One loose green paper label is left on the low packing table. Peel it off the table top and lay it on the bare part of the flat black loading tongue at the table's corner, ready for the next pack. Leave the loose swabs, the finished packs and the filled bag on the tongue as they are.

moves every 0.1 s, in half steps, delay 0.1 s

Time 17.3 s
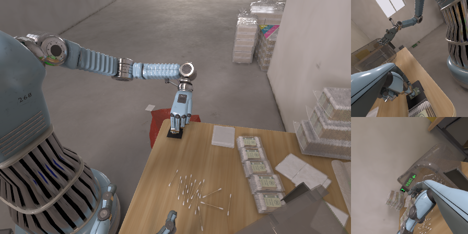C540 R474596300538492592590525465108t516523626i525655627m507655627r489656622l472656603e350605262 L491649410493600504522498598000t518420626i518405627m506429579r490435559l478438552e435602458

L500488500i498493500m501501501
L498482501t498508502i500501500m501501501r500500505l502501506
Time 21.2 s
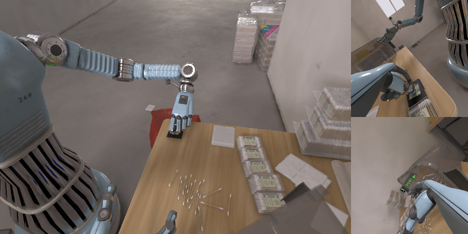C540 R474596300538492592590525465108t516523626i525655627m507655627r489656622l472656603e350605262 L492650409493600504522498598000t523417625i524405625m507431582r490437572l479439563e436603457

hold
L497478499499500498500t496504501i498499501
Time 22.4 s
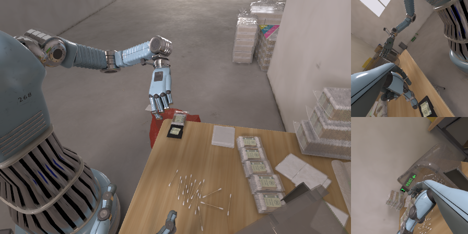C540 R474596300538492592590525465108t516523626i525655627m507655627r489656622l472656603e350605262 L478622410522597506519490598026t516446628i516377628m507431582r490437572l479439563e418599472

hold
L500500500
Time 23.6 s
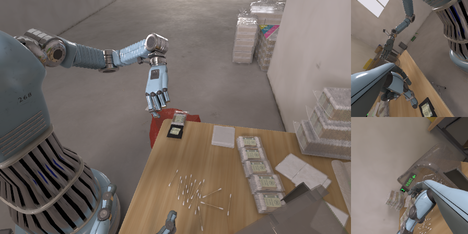C540 R474596300538492592590525465108t516523626i525655627m507655627r489656622l472656603e349605262 L477621410524597506519489598026t516446628i516377628m507431582r490437572l479439563e416599472

done
